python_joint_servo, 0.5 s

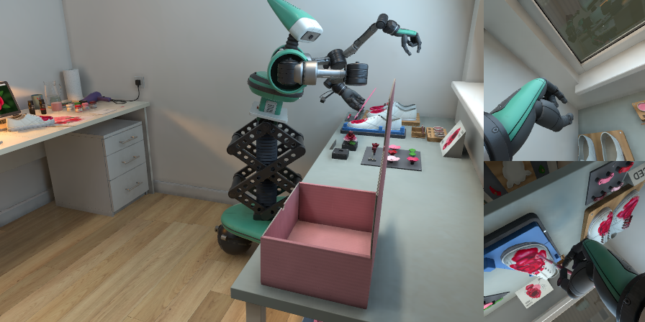R joints 102 3 -103 110 41 -112 10, 452 10 96, 56 -79 -26, 53 58 -62, 0, tips 18 35 106, 19 53 108, 7 45 63, -10 43 56, -22 42 51. L joints 99 25 -48 82 38 -86 37, 699 126 365, 35 0 -94, -94 1 -35, 13, tips 15 -27 124, 15 -67 125, 6 -43 74, -10 -40 66, -21 -39 60. Torso joints 165. Base. Camera 51 -1978 519, -10 94 -34, 99 10 -2
right.servo_j([1.779, 0.052, -1.803, 1.922, 0.712, -1.948, 0.166])
right.gripper.move(0.000)
right.move_thumb(0.018, 0.035, 0.106)
right.move_index(0.019, 0.053, 0.108)
right.move_middle(0.007, 0.045, 0.063)
right.move_ring(-0.010, 0.043, 0.056)
right.move_little(-0.022, 0.042, 0.051)
left.servo_j([1.734, 0.440, -0.840, 1.429, 0.661, -1.498, 0.640])
left.gripper.move(0.013)
left.move_thumb(0.015, -0.027, 0.124)
left.move_index(0.015, -0.067, 0.125)
left.move_middle(0.006, -0.043, 0.074)
left.move_ring(-0.010, -0.040, 0.066)
left.move_little(-0.021, -0.039, 0.060)
torso.move(0.165)
base.move(0.000, 0.000, 0.000)

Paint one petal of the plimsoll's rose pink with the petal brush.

right.servo_j([1.780, 0.087, -1.807, 1.926, 0.708, -1.937, 0.162])
right.move_thumb(0.018, 0.037, 0.105)
right.move_index(0.020, 0.050, 0.106)
right.move_middle(0.007, 0.044, 0.066)
right.move_ring(-0.010, 0.041, 0.059)
right.move_little(-0.021, 0.041, 0.053)
left.gripper.move(0.014)
left.move_index(0.015, -0.067, 0.126)
left.move_middle(0.006, -0.044, 0.073)
left.move_little(-0.022, -0.039, 0.059)
